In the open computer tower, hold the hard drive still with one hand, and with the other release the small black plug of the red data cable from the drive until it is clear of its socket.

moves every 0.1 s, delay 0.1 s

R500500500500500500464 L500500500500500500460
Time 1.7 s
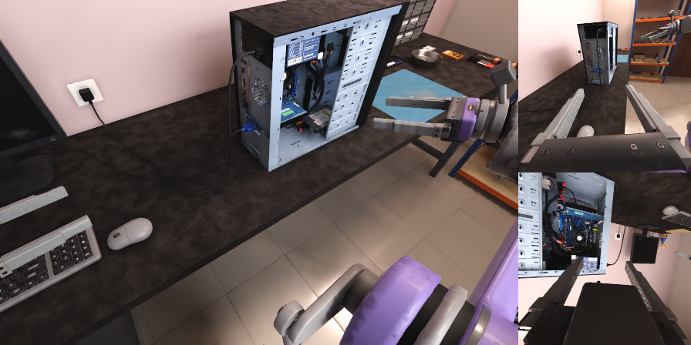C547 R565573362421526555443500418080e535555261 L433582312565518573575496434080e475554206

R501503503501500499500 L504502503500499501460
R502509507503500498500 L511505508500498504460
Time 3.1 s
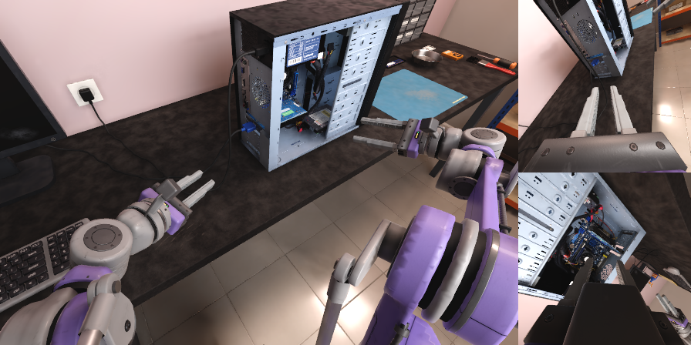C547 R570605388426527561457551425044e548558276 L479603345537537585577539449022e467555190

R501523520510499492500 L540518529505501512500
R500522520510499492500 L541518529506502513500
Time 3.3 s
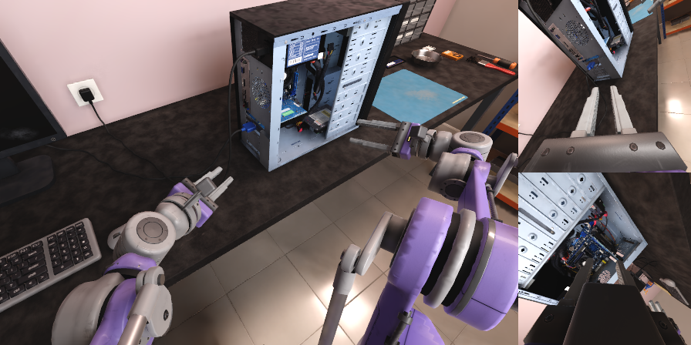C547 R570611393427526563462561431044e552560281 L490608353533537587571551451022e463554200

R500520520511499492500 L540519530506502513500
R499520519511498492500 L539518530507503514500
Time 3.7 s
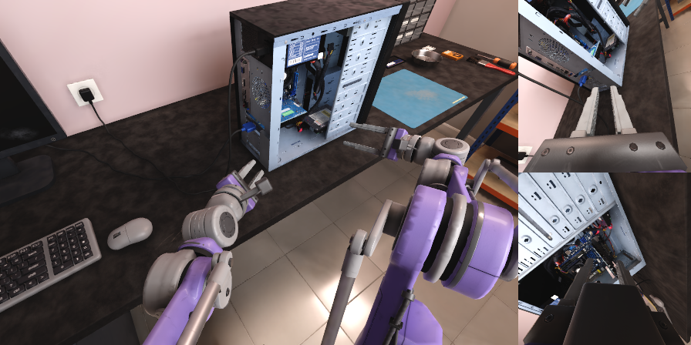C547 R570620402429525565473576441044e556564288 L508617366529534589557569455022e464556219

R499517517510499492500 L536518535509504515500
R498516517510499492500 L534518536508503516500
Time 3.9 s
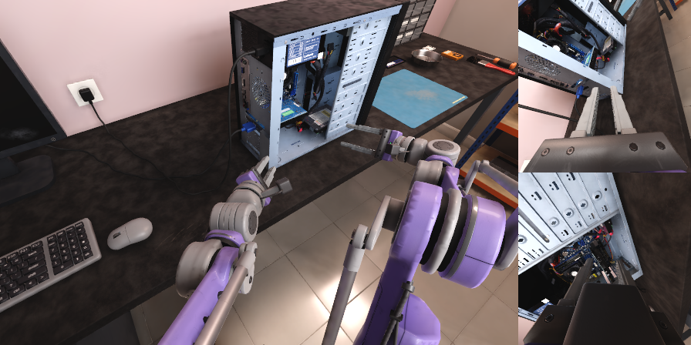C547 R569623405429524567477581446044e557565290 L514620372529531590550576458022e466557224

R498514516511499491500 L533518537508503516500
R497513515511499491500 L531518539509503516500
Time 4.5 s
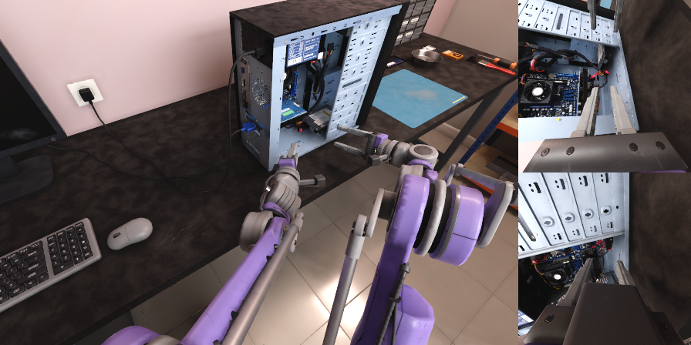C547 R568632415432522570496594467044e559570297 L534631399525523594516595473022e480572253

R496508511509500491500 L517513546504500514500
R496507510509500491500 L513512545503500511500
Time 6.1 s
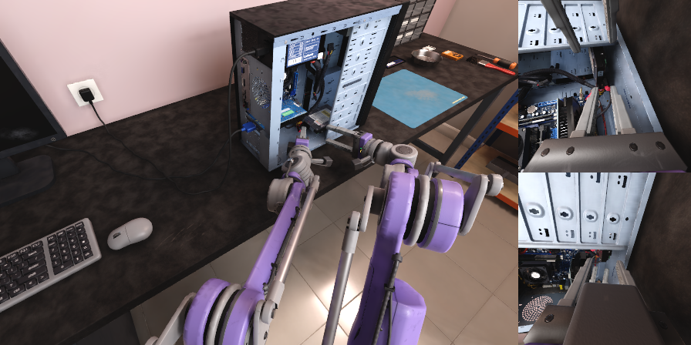C547 R563637425435521573513598484044e559574303 L544639429520522596496598479022e493602276

R488504513 L502503511
R490504512 L502503511
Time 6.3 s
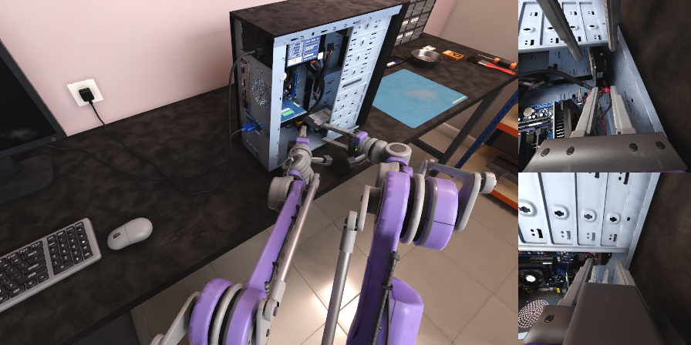C547 R560639428436521574514598484044e558575305 L544640431520522596496598479022e494606277

R492503510 L503503510
R494502507500500500460 L502502509
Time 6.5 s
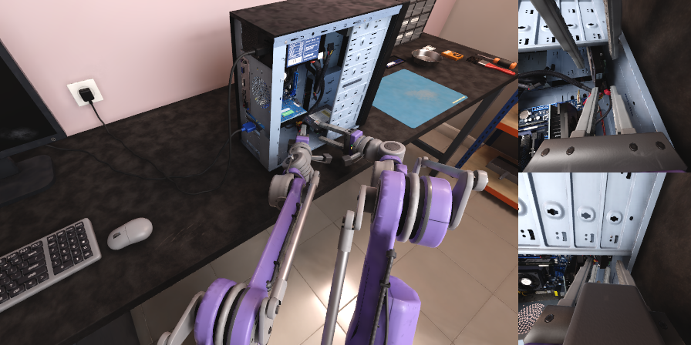C547 R557640431436521574514598484044e558576306 L545641434520522596496598479022e495612279

R497501503500500500460 L501502507
R499500501500500500460 L501502505
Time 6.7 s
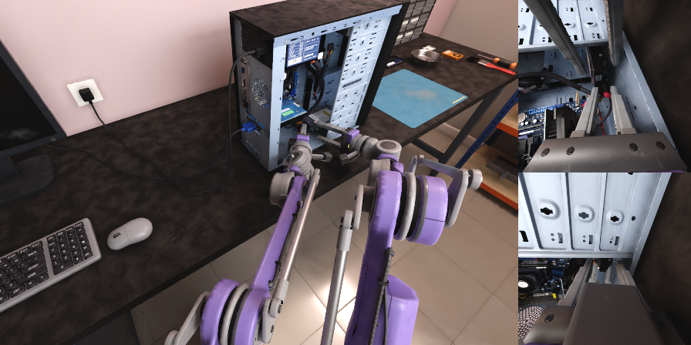C547 R556640432436521574514598484044e557577307 L545641436520522596496598479022e496615280

hold
R500500500500500500471
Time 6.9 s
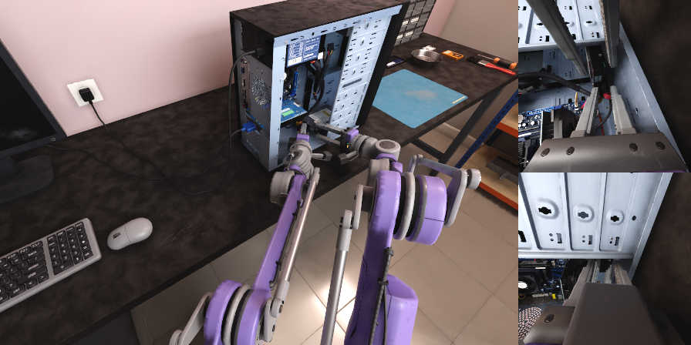C547 R556640432436521574514598484029e557577307 L545642437520522596496598479022e497618280

hold
L500500500500500500478
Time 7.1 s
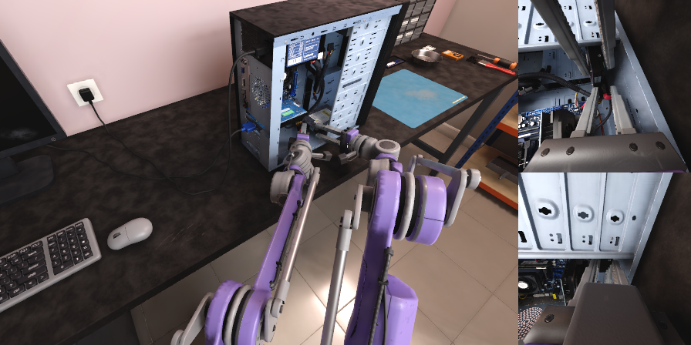C547 R556640432436521574513598484028e557577307 L545642437520522596496598479022e497618280

hold
hold
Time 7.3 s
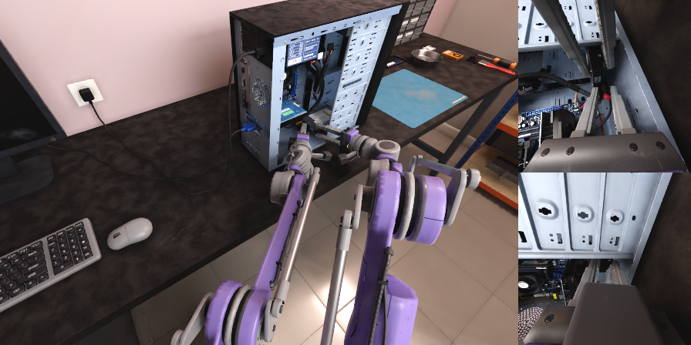C547 R556640432436520574513598485028e558577307 L545642437520522596496598479011e497618280

hold
hold
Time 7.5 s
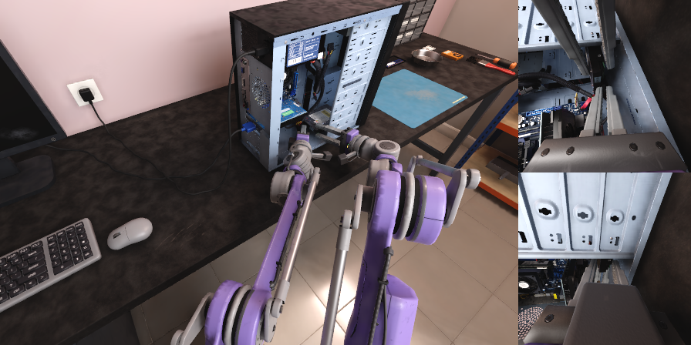C547 R556640432436520574513598485028e558577307 L546642437520521596496598479006e497618280

hold
L498500499
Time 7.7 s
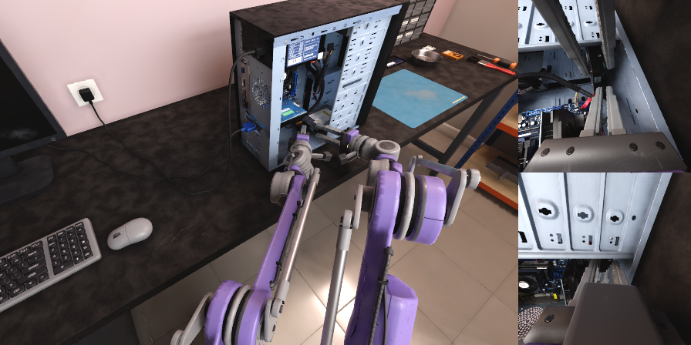C547 R556640432436520574513598485028e558577307 L546642437520521596496598479006e497618280

L497500498
L495500497
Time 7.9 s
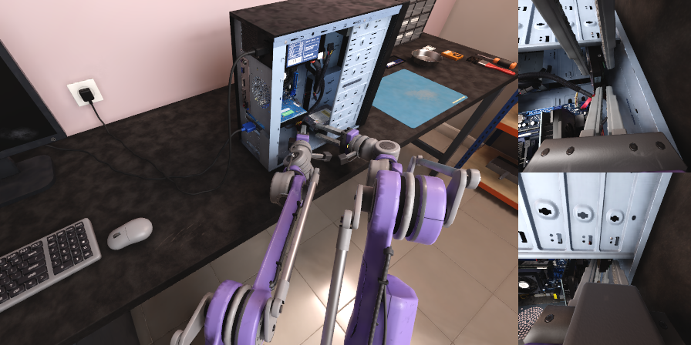C547 R556640432436520574513598485028e557577307 L545642437520521596496598479006e496617280

L492500496
L490500495
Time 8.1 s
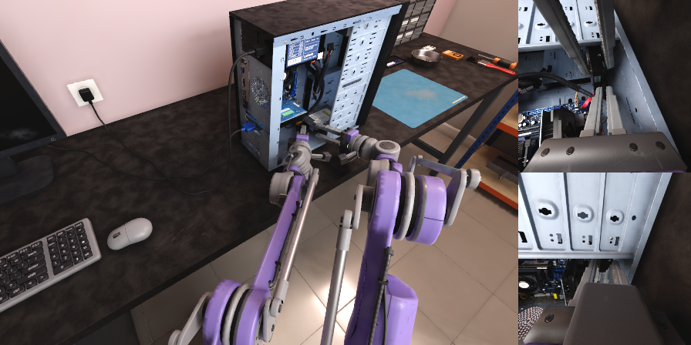C547 R556640432435520574513598485028e557577307 L545642437521521596496598480006e496616280

L493499494
L493500494500499500500
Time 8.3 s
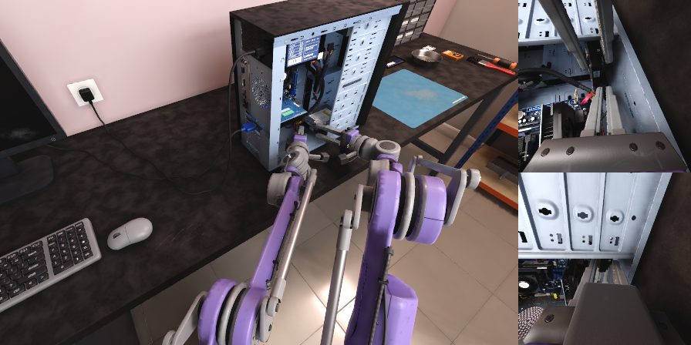C547 R556640432435520574513598485028e558577307 L543642436520522596496598479006e495613279

L492500492500498500500
L493500490500496500500
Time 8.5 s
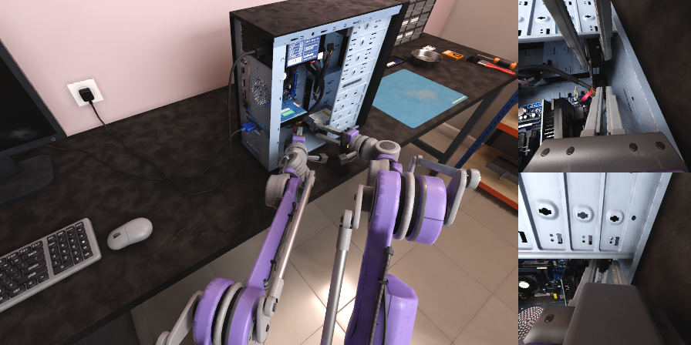C547 R556640432435520574513598485028e558577307 L541642434520521596496598479005e493609279

L495500488500496500500
L497500488500496500500
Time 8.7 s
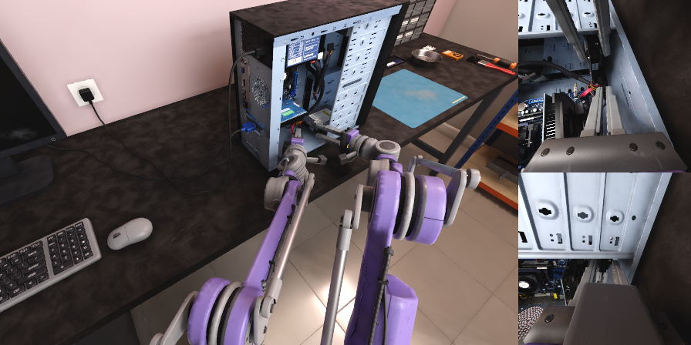C547 R556640432435520574513598485028e558577307 L540642432517521596496598479005e493606277

L498500490
L500500493
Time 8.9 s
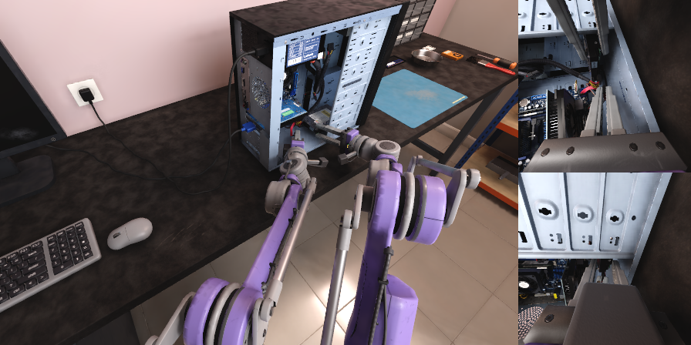C547 R556640432435520574513598485028e558577307 L539642429514521597497598479005e492602276

L500501495
hold
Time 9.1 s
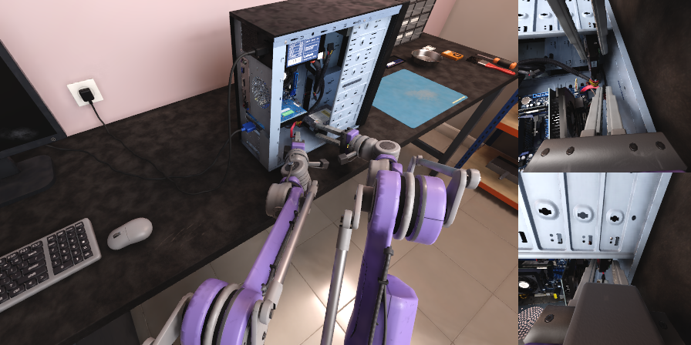C547 R556640432436520574513598485028e558577307 L539642428514521597497598479005e492601275

L500500499
hold
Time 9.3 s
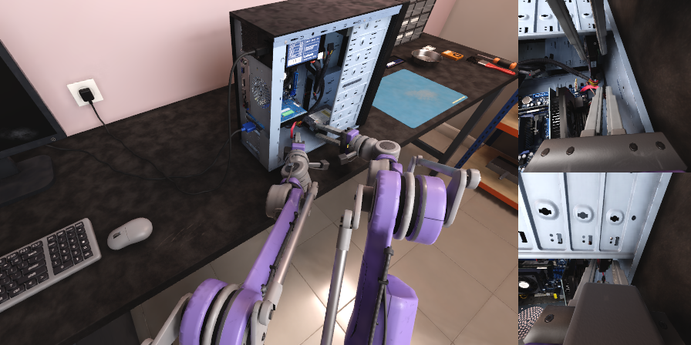C547 R556640432435520574513598485028e558577307 L539642427514521597497598479005e492600275

hold
R500500500500500498516 L500500500500499500521
hold
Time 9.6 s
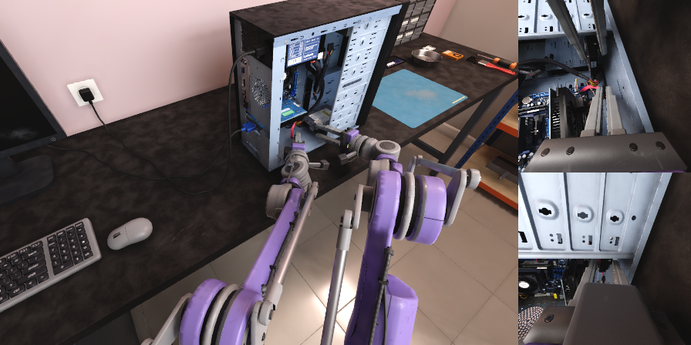C547 R556640432436520574513598485028e558577307 L539642427514521597497598479005e492600274

hold
hold
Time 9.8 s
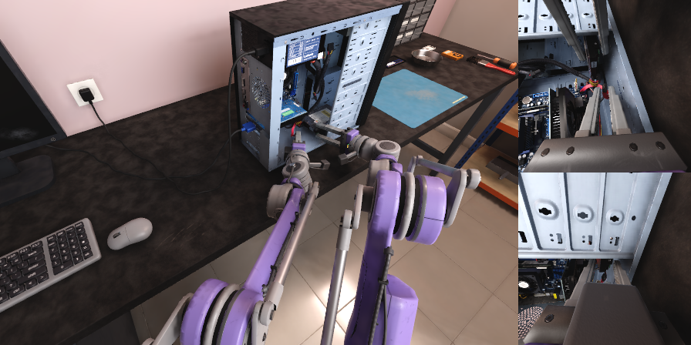C547 R556640432436520574513598485041e558577307 L539642427513521597497598479022e492600274

hold
hold
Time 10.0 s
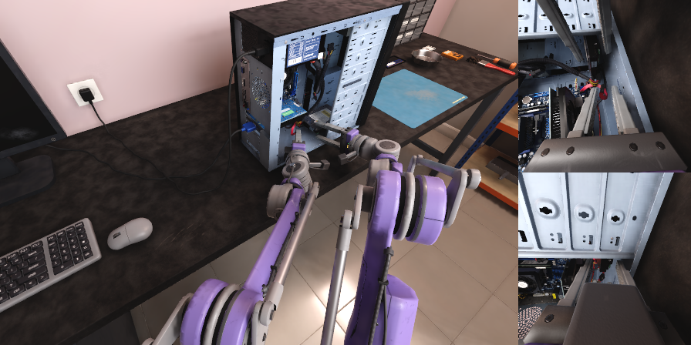C547 R556640432436521574514598485044e558577307 L539642427513521597497598479026e492600275

R502500498 L499499497
R504499494 L499498491
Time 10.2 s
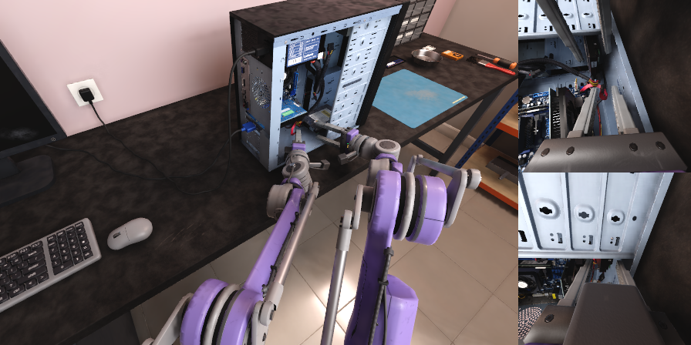C547 R556640432436521574514598485044e558577307 L539642426513521597497598479026e492599274

R509497489 L498496483
R515495484 L497494474
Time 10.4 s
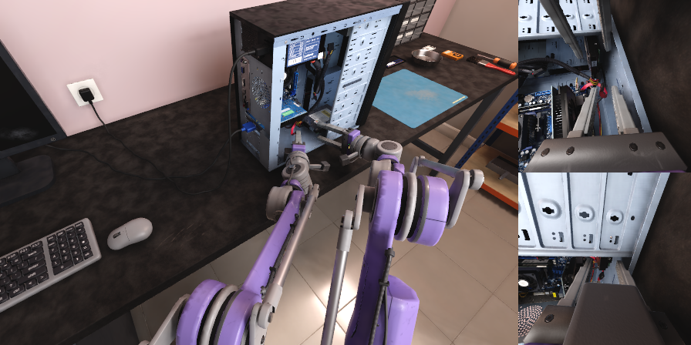C547 R557640430436521574514598485044e558576306 L539641424513521597497598479026e492598273

R518494480 L496493468
R519493478 L495492465
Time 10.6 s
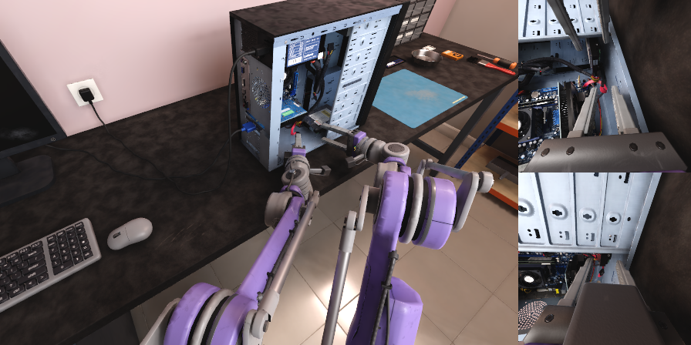C547 R561638427436521574514598485044e558575305 L538640418513521597497598479026e490592270

R517494480 L496493468
R514496484 L497494474
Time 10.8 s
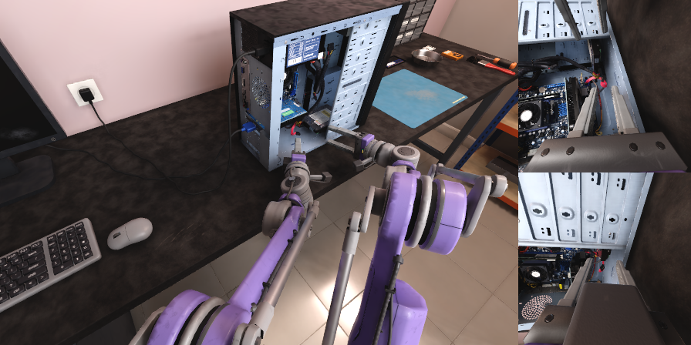C547 R565637422436521574514598485044e559573302 L536638410513521597497598479026e488585266

R509497490 L498496483
R504499496
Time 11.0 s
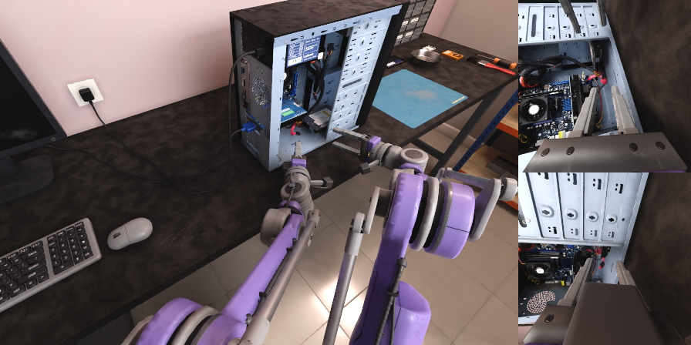C547 R568636418436521574514598485044e560572300 L536637404513521597497598479026e486580261

hold
L500501501
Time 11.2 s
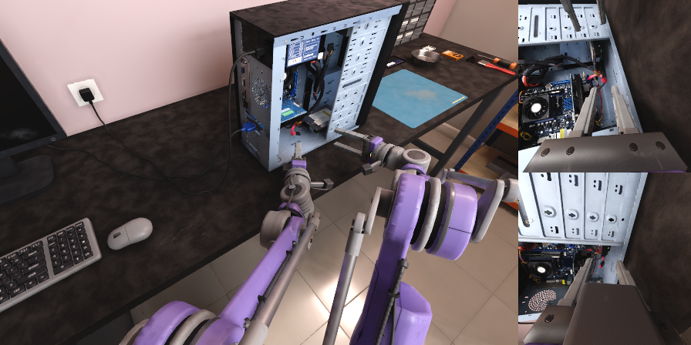C547 R569636418436521574514598485044e560571300 L536637404513521597497598479026e486580261

hold
hold
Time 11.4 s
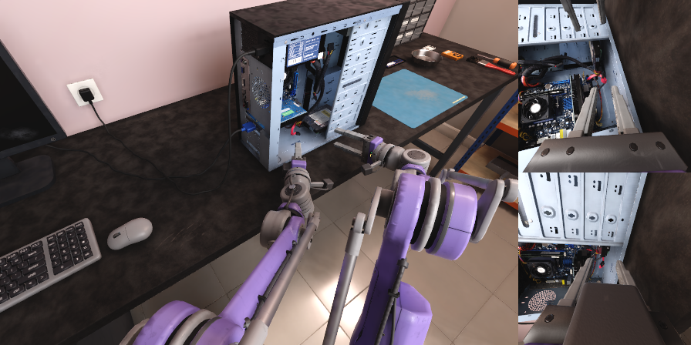C547 R568636418436521574514598485044e560572300 L536637404513521597497598479026e486580261

hold
hold
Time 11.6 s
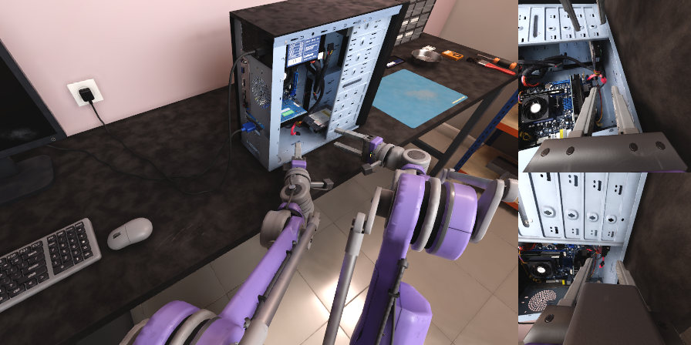C547 R568636418436521574514598485044e560572300 L536637404513521597497598479026e486580261

hold
hold
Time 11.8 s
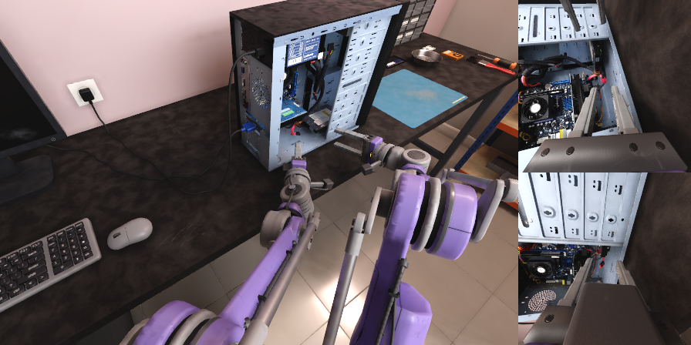C547 R568636418436521574514598485044e560572300 L536637404513521597497598479026e486580261

hold
hold
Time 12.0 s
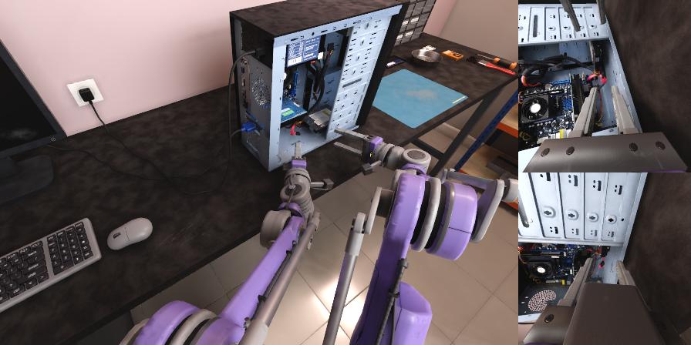C547 R568636418436521574514598485044e560572300 L536637404513521597497598479026e486580261

done
